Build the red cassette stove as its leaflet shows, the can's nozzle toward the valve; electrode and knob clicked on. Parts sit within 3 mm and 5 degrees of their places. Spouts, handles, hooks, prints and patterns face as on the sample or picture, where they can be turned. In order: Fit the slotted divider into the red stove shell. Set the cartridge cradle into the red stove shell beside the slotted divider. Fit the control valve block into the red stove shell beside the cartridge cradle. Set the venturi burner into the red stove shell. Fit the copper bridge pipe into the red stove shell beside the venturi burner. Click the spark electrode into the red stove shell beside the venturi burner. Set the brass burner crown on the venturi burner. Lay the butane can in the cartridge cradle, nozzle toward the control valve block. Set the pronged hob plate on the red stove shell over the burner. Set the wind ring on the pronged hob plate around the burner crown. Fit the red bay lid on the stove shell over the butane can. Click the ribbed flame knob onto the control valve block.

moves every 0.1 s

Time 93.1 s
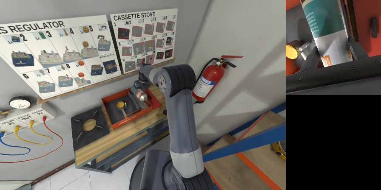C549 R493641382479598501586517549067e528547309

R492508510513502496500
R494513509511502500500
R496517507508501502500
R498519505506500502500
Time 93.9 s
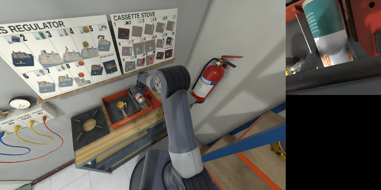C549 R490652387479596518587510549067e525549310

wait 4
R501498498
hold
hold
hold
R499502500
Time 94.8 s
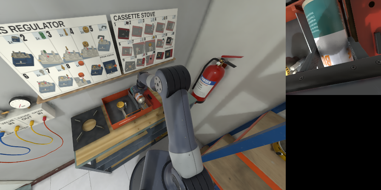C549 R490652387479596518587510549067e525549310

R498505501
R498506501
R500504500
R500503499
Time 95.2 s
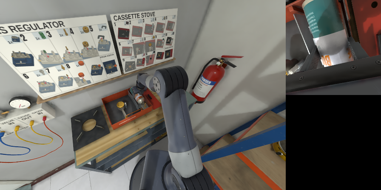C549 R489654387479596518587510549067e524550311

R501503499
R501504499
R501504499
R501504499
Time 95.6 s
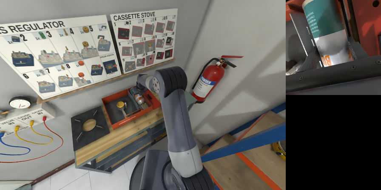C549 R489657387479596518587510549067e524551312

R501503499
R501501499
hold
hold
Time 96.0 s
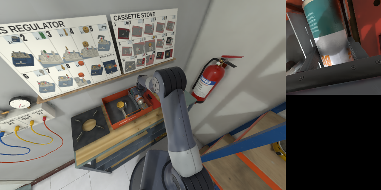C549 R489658387479596518587510549067e523552313

R500499499500500500510
R500499499500500500504
hold
hold
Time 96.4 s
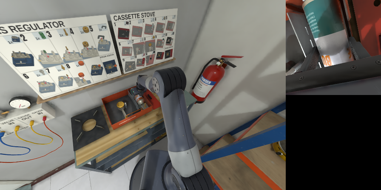C549 R489658387479596518587510549071e523552313

hold
hold
hold
hold
R502491498
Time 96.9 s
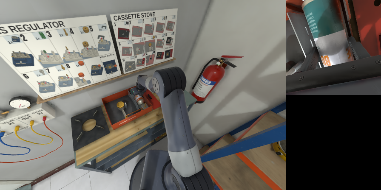C549 R489658387479596518587510549071e523552313

R504483496
R506476495499500499500
R505474494498500498500
R500477491498498498500
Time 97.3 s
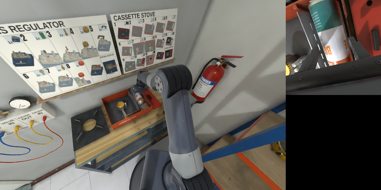C549 R491648385481597517587509549071e525548309

R494482486498496497500
R486488479498494496500
R478491474499492496460
R470494467499490495460
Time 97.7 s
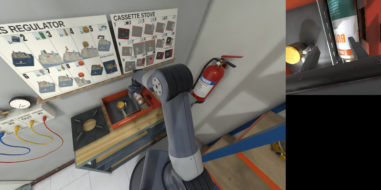C549 R483643376485598513582505557064e522544304

R465496463499488495460
R463497462499487496464
R462497462499487496500
R461497462499487496500
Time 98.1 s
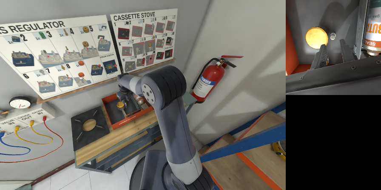C549 R466642360490599509570501572028e514542296

R461498463499488496500
R460499463499487497500
R460500464499487497500
R460501463499487497500
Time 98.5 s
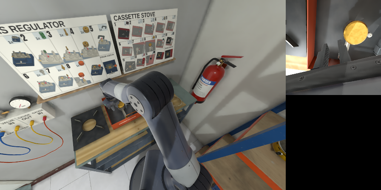C549 R451642346494600507556498583023e506542290

R460502464499487497500
R460504464498487497500
R463507466498488497500
R466512468498489498500
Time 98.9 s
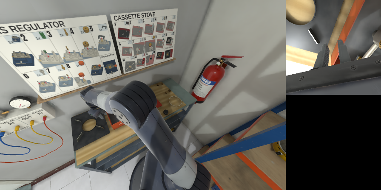C549 R432645330498600503538498593023e495547286

R470517472498490499500
R477519479498492499500
R484517484499494499500
R490514489499496500500
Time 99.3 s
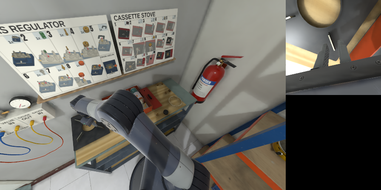C549 R422653321500600501527499596023e487553284

R495510494
R498505498500499500500
hold
hold
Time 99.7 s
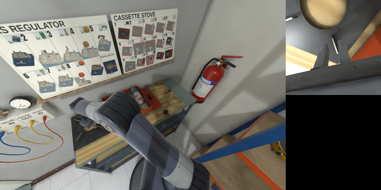C549 R421655320500600501526499597023e485555284

hold
hold
hold
R501500501
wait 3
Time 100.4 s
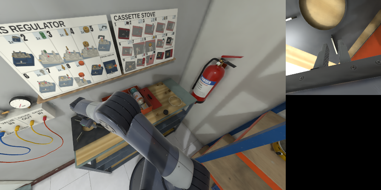C549 R421655321500600501526499597023e485555284

R501507499
R501514500
R501518500
R501517500
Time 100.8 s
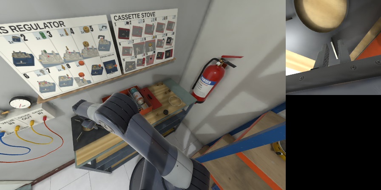C549 R421661321500600501526499597023e483557285

R501513499
R502508499
R501503500
hold
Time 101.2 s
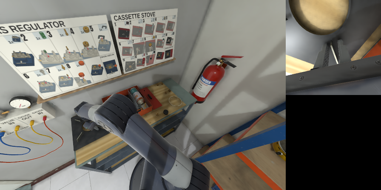C549 R421664321500600501526499597023e482559286

hold
R501499499500500500477
hold
hold
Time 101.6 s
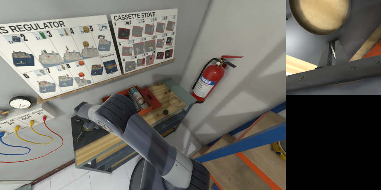C549 R421664321500600501526499597006e482559286

hold
R501500500
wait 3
R501494500
R502486500
